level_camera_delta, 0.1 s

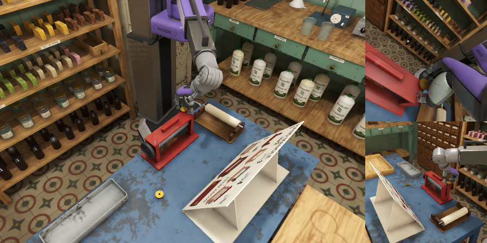R 19 707 755, 3 100 -2, -72 3 70, 40, tips 15 20 122, 24 75 123, 7 75 123, -8 32 78, -18 32 71. Base. Camera 852, 1 72 69, 100 -2 0

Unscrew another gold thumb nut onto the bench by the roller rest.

R500500500500500500496t500503500i500495500m500497500r500500500l500500500
